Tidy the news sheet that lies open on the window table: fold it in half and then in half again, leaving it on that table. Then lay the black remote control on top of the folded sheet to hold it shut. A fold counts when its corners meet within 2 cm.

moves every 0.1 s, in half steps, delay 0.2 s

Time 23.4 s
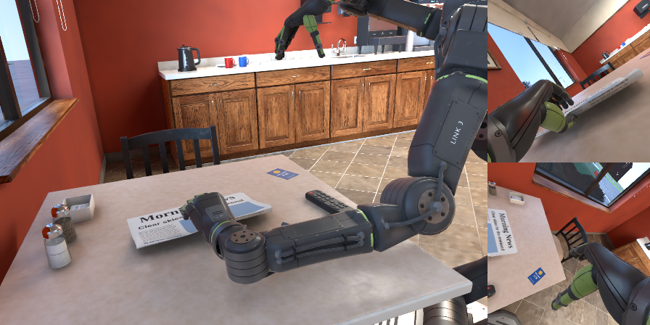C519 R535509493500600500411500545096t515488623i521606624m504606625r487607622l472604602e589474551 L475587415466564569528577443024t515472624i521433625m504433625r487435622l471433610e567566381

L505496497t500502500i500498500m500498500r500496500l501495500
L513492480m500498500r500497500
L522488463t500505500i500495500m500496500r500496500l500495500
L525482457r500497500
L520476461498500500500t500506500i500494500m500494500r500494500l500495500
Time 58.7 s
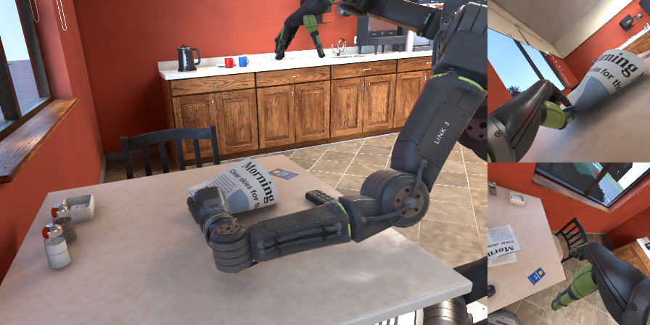C519 R535509493500600500411500545096t515488623i521606624m504606625r487607622l472604602e589473551 L475589426475564572522577439000t516459623i516445624m507455563r490457556l478459551e561566389

hold
hold
L502496502
hold
hold
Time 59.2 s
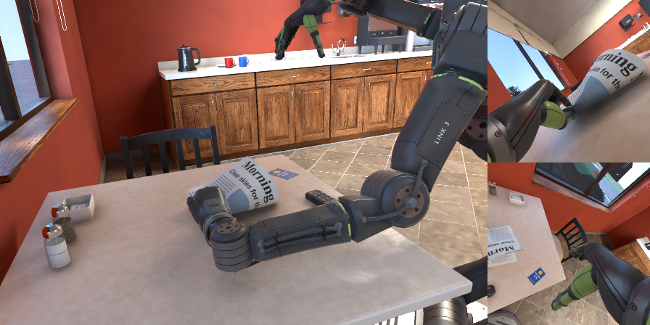C519 R535509493500600500411500545096t515488623i521606624m504606625r487607622l472604602e589473551 L475588426475564572522577439000t516459623i516445624m507455563r490457556l478459551e561566389

hold
L502496500
hold
Rt501500500i500501500
Rt520512503i501507497m500504500r500501500
Rt550542495i502517492m500514497r499509497l499502499
Rt559572477i504532479m500534488r498516493l495508495
Rt536589458i505530478m500534485r496530483l491514489
Rt496580455m501529482l490515486
Rt478550471r497520484l493510490
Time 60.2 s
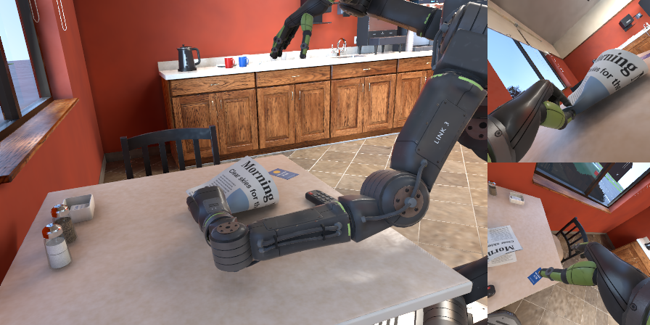C519 R535509493500600500411500545076t573538613i524627613m504630619r486619617l469609600e589473551 L475588426475564572522577439000t516459623i516445624m507455563r490457556l478459551e561566389

Rt481521489i500504495m500508492l496506493
Rt494501502i496491508m499493506r499503497l499502497
Rt496485510i491462522m499453522r500478514l500490507
Rt488471513i491430523m500408505r504426516l506453517
Rt476459507i495428513m502406466r507402481l514424495
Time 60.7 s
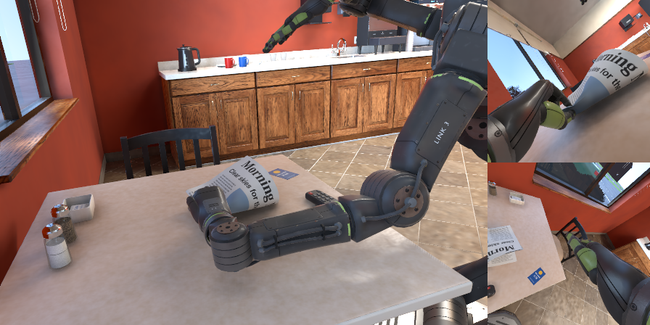C519 R535509493500600500411500545019t558598580i522626613m504638615r483639604l461619590e589473551 L475588426475564572522577439000t516459623i516445624m507455563r490457556l478459551e561566389

Rt469458496i499447500m503440452r507424454l515432467
Rt477470493i501474496m502481466l518466456
Rt486484496l507494473
Rt495495497m500499494r500499493l501500491
R500502500500496502500t498498498i500497499m500500496r500500495l500500497
